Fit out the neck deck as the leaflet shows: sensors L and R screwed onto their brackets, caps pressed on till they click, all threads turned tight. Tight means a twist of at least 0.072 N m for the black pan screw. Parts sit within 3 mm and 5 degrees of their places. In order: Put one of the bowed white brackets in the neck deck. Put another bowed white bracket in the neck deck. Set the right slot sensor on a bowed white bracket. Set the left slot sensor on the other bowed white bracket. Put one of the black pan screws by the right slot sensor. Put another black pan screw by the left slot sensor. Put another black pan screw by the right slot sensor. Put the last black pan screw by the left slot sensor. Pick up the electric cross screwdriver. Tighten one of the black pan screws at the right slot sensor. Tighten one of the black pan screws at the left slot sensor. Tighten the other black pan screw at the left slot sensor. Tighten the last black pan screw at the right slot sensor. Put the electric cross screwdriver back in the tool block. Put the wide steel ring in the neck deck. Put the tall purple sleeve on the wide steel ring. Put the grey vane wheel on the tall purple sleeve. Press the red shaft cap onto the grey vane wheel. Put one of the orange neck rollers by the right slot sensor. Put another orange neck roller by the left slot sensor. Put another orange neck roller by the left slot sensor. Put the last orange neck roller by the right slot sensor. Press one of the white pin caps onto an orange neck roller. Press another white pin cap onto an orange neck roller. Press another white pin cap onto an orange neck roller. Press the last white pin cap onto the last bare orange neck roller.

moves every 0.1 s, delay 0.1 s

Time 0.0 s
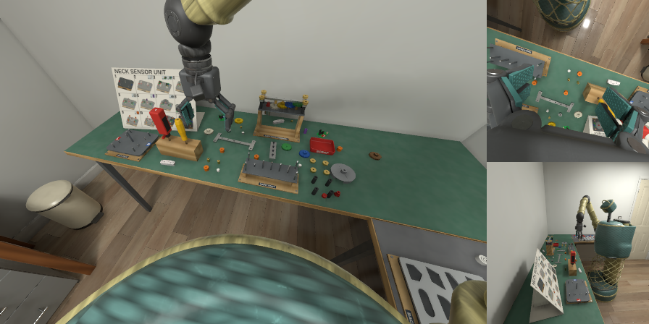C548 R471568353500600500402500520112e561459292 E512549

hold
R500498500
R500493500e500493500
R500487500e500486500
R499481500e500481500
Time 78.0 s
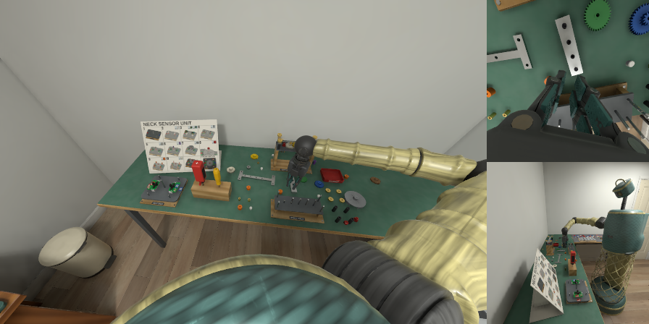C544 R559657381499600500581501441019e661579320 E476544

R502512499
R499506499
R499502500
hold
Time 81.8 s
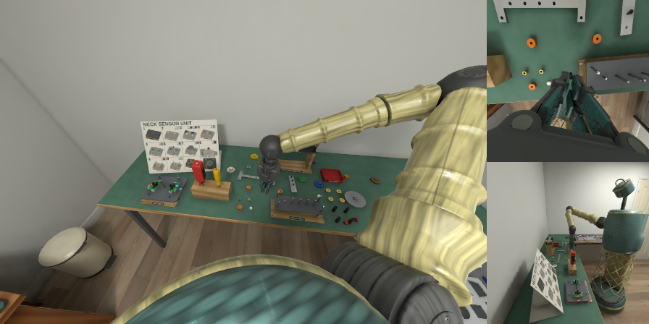C544 R519643364501600501588499453008e626533354 E476544

R443500490500495501500e434480533
R443501491500495501500e434485529
R442500493500495501500e435487525
R442500495500495501500e438492522
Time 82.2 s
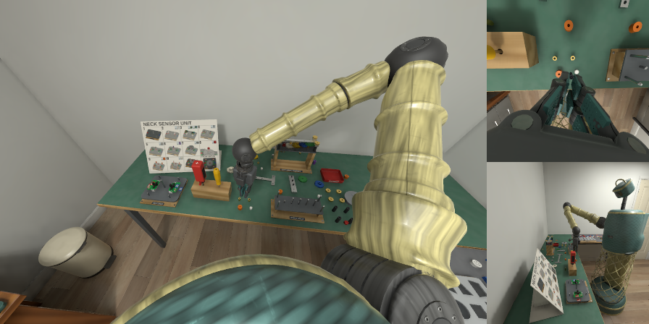C544 R495643359501600500592499460008e597523368 E476544

R442500498500495501500
R442500501499495501500
R442500503500495501500e444501512
R442500504500494501500e446504510
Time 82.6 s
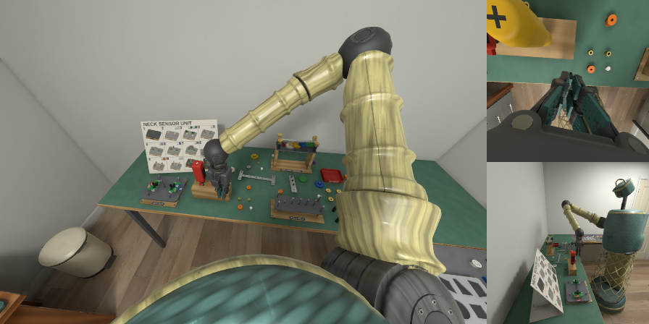C544 R471643358501600500594499467008e570520376 E476544

R443500506500495501500e448505508
R443500509500495501500e450507506
R443501511500495501500e452509504
R443501513500495501500e453511503
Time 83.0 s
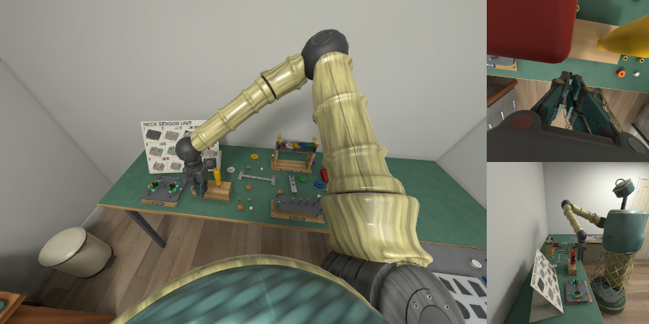C544 R447643360501600500597499474008e547522379 E476544

R444500515501495501500e455512502
R445500516501495501500e457514501
R448501516500495501500
R452502517500495501500
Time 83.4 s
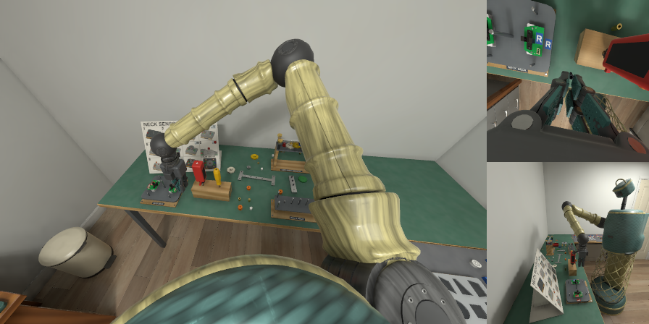C544 R424643366501600500598499481008e528527380 E476544

R460504516501496501500
R467509513501497501500e474516499
R476518510501498501500e479520501
R484524507
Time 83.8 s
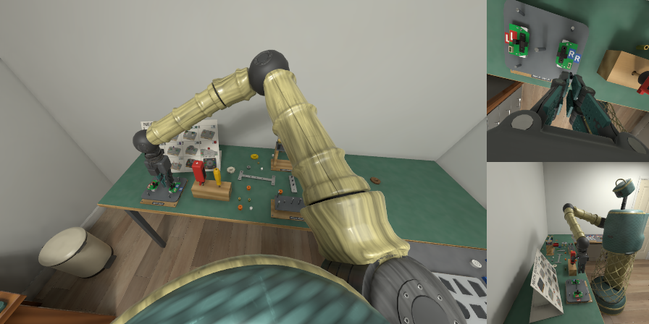C544 R406644373501600500599499487008e514533380 E476544

R492526504500499500500
R497522501
R499515500
R500507500
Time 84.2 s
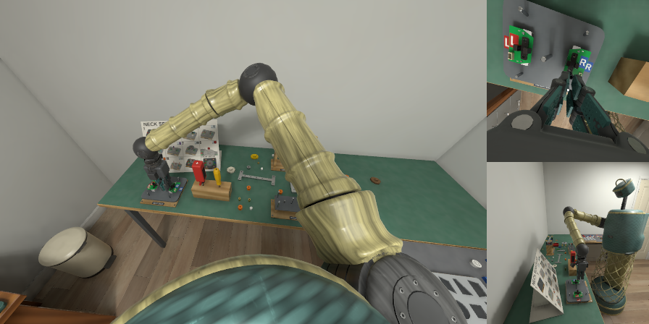C544 R402654375501600499599499488008e508540380 E476544

R500504500
R500503500
hold
hold
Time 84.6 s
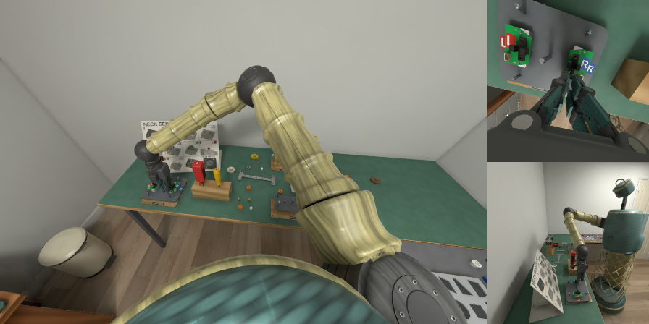C544 R402657375500600500599499489008e507541380 E476544

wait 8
R500500499
R500502498
R500503498
R500503499
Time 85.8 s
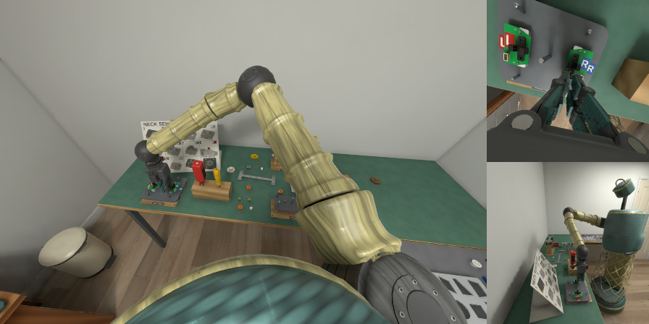C544 R402657375500600500599500489008e507542380 E476544

R500503500e503505502
R500504500
R500500500
hold
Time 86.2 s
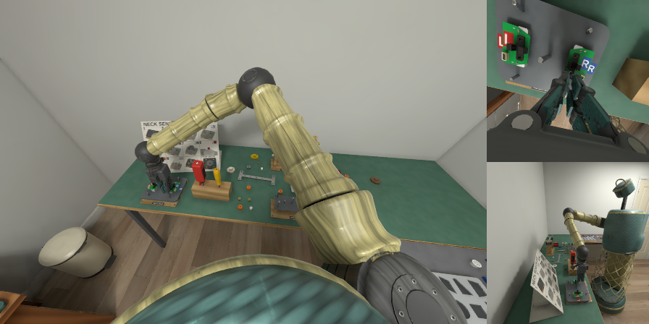C544 R402658374500600500599500488008e507543380 E476544

hold
hold
hold
hold
hold
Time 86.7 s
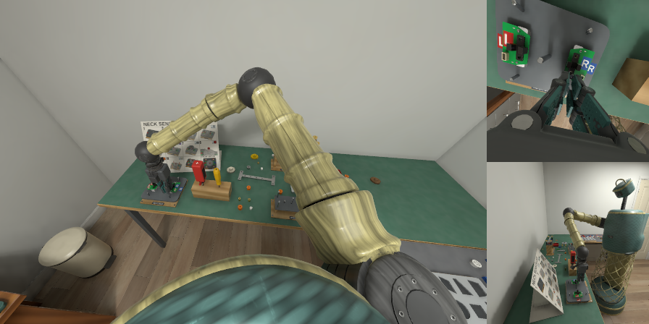C544 R402658374500600500599500489008e507543380 E476544

R501499500501500501500
R501498501
hold
R499500500
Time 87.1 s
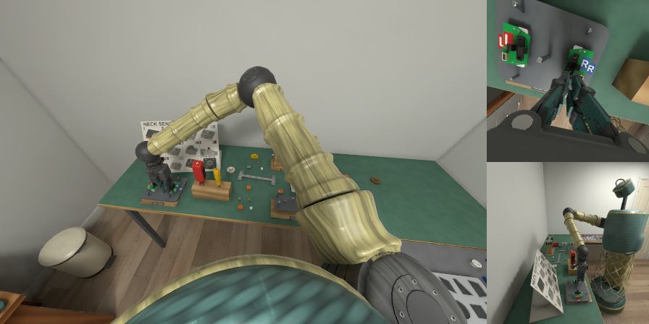C544 R402657374500600501599501488008e508542380 E476544

R499503500
R500504500
R500504500
R500504500
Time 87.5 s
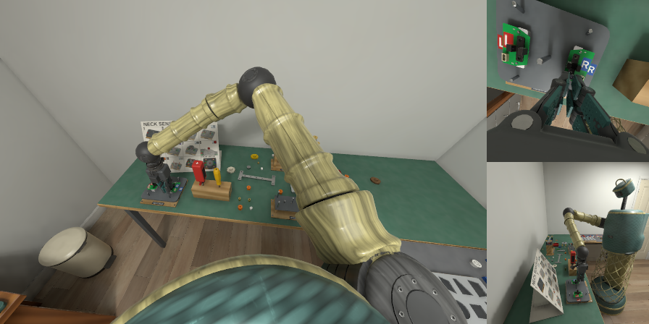C544 R402658375500600500599500489008e507542380 E476544

R500504500
R500503500
R500502499
hold
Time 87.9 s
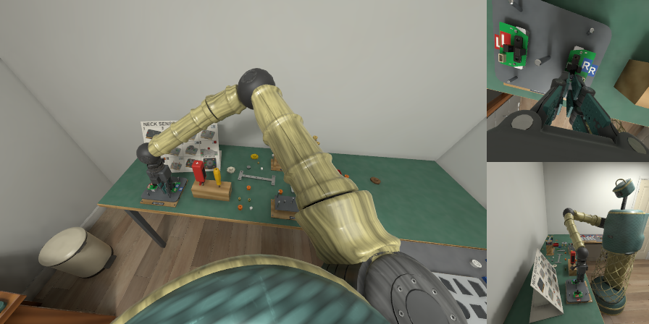C544 R402660375500600500599500489008e507543380 E476544

hold
hold
R500500500500500500510
hold
hold
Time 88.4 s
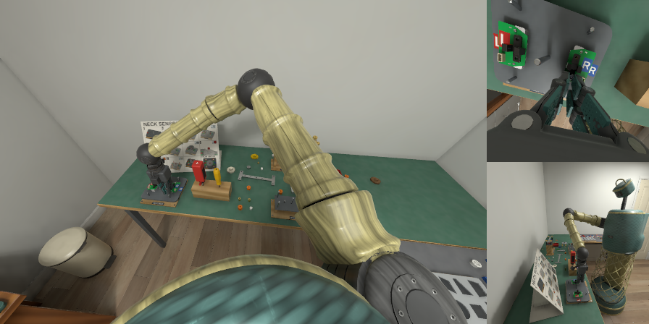C544 R402660375500600501599501489010e506543380 E476544

hold
R500496500
R501488500
R504477498
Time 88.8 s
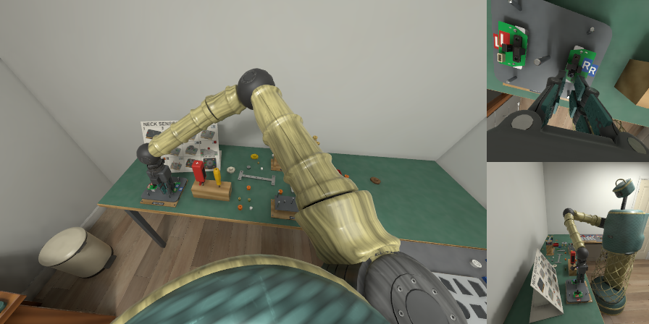C544 R402660375500600500599500488018e507543380 E476544

R512467495
R524465491e528474500
R538474486e538477502
R549484483e543479502
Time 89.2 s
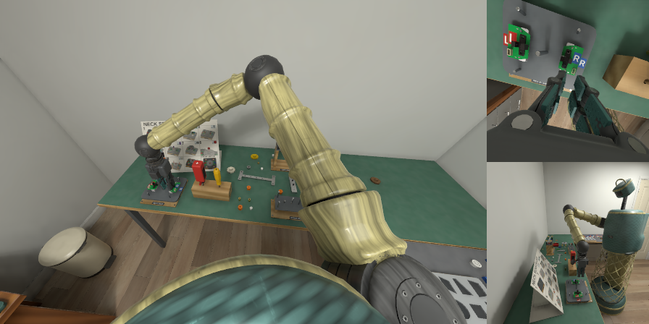C544 R407648373499600501599501489018e514534380 E476544

R553489483e546481501
R553491484
R554493486
R554495488e549491499
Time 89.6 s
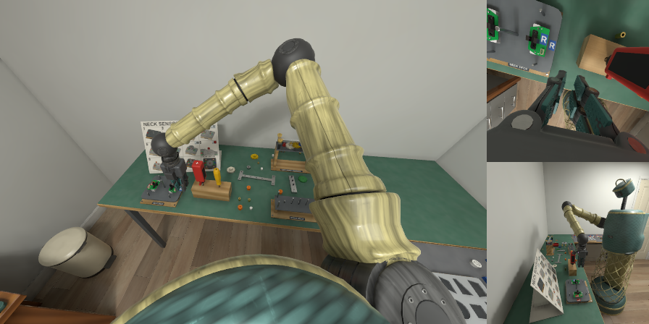C544 R429642366499600501599501489018e533525380 E476544

R555498489
R556501491
R556501493499500499500e553497494
R556502495e556503494
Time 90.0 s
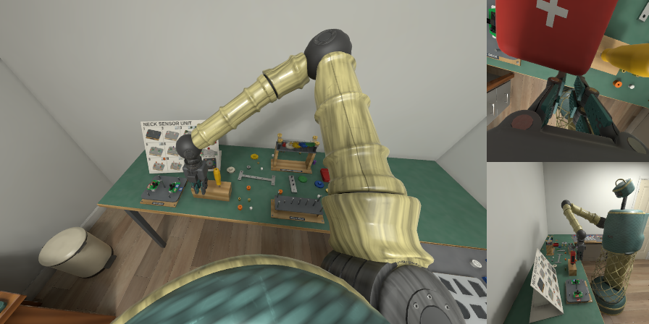C544 R452641362499600501599501489018e554521378 E476544

R557502498
R557502500
R556501501e561506484
R556501503e563511482
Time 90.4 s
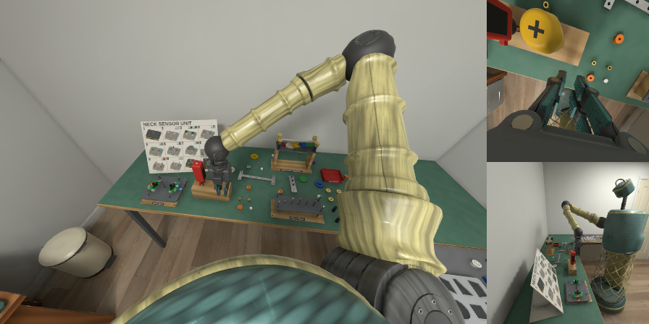C544 R476642361499600501599501489018e579521374 E476544

R556502506e564513478
R556502508e564515474
R556502509e564519470
R555501511e563522467
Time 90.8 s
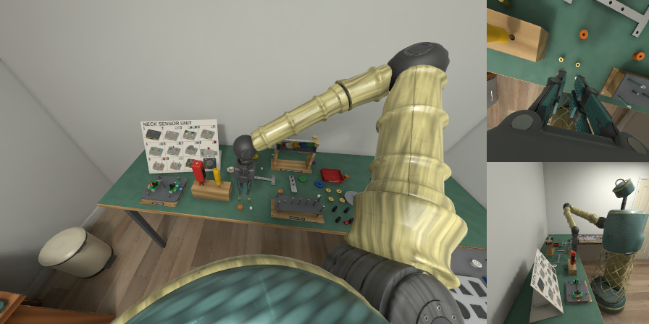C544 R500642363499600500599501489018e607527365 E476544

R555502513e560527464
R554503516e559532461
R554503518500500499500e556539458
R553504519e551545457
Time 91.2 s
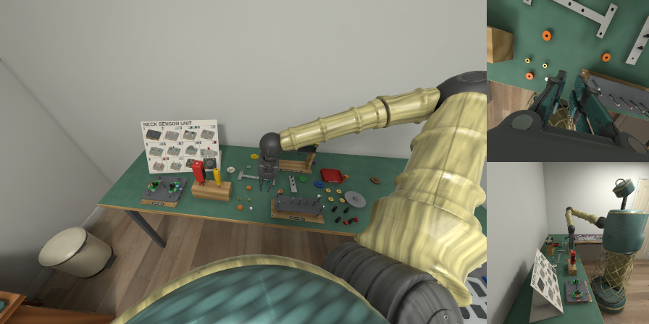C544 R524643369499600500599501489018e634540349 E476544

R552507520
R550509522
R547511522
R542514521500500499500
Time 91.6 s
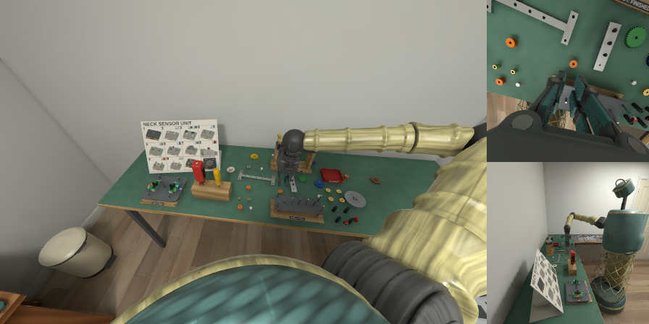C544 R545645377498600500599502489018e654561331 E476544

R535517518
R527522514
R519527510
R512527507
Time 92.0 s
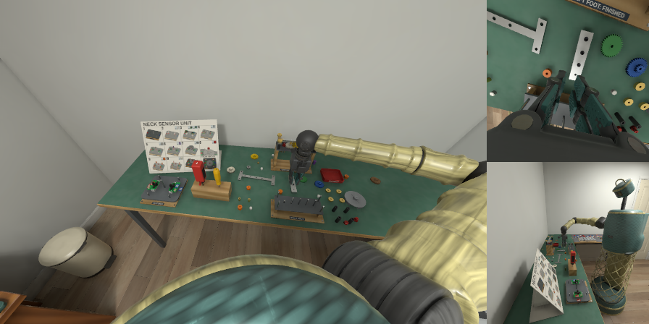C544 R560652385498600500599502489018e661580319 E476544

R506521503
R502514501
R500507500
R500502500
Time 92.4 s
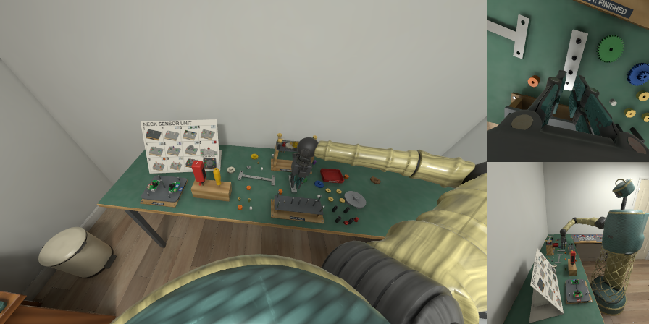C544 R564662387499600500599501489018e661579320 E476544

hold
hold
hold
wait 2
R499499500
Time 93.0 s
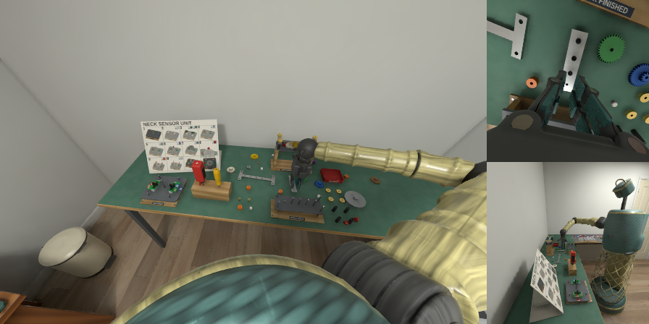C544 R564662387499600500599501489018e661579320 E476544

hold
hold
hold
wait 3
R499505499
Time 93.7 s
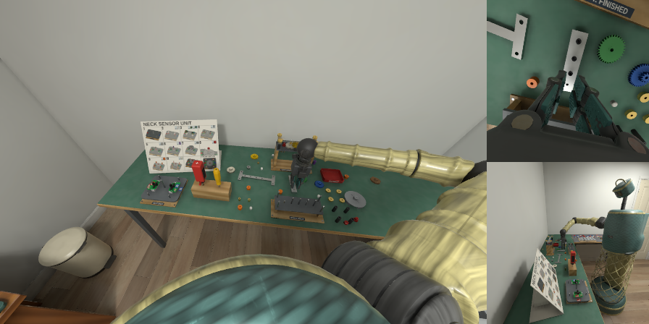C544 R564662387499600500599501489018e661579320 E476544

R499511499
R499511500
R499508500
R500504499
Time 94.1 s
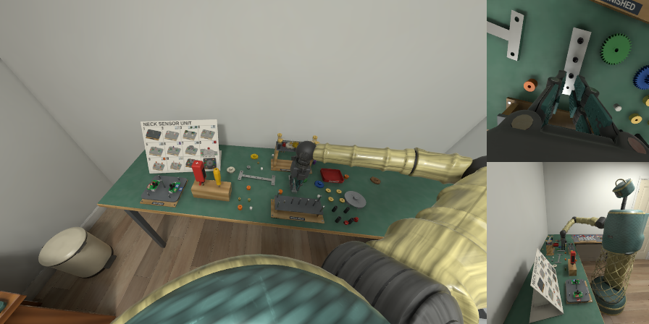C544 R564666387499600500599501489018e660576322 E476544

hold
hold
hold
R499499500500500499482
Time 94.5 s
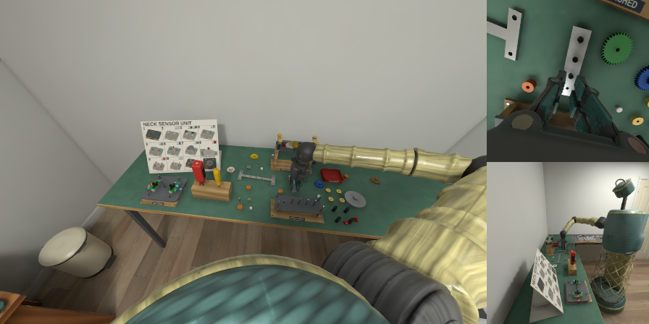C544 R564667387499600500599501489018e660576322 E476544

hold
hold
hold
hold
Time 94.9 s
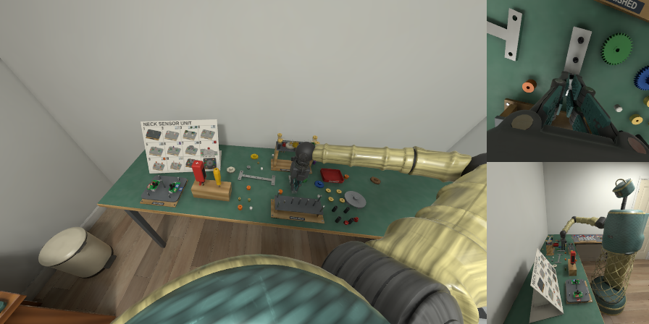C544 R564667387500600500599500489008e660575323 E476544

hold
R499491500
R499481500
R498467499
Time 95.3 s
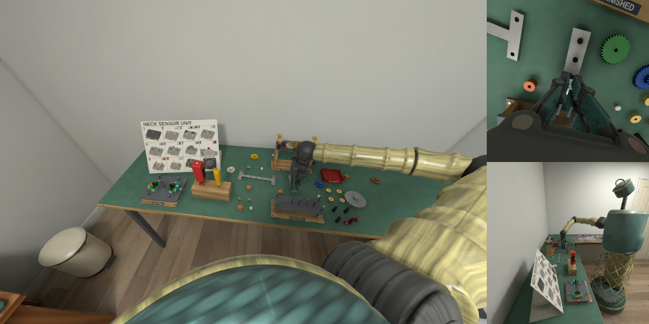C544 R564664387500600500599500488008e660576322 E476544

R494457497
R480459491499500500500
R465467485
R455479481
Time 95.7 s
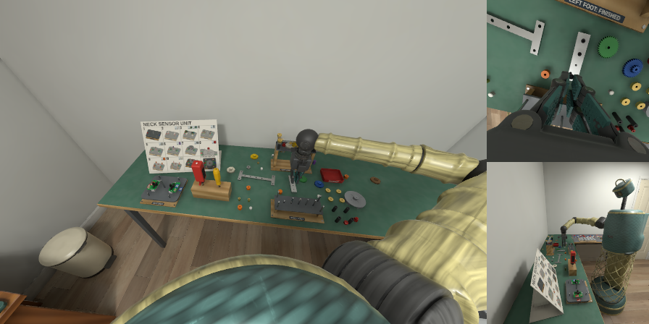C544 R558649385500600500599501488008e660578320 E476544

R450488479
R447493479500500500500e461439543
R446494481e455448543
R445496482e450455543
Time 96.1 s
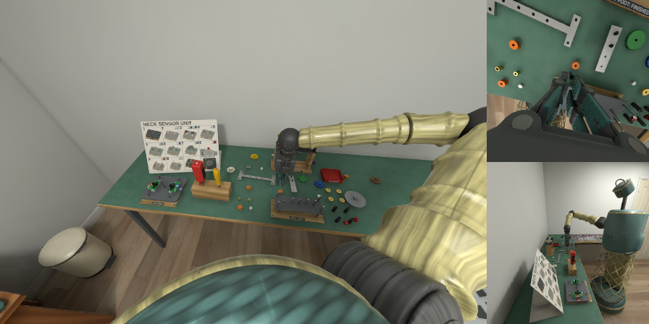C544 R537644376501600500599499489008e648551338 E476544

R445498483e446460542
R444498484e442466540
R443498485e440472537
R443498487e437478534
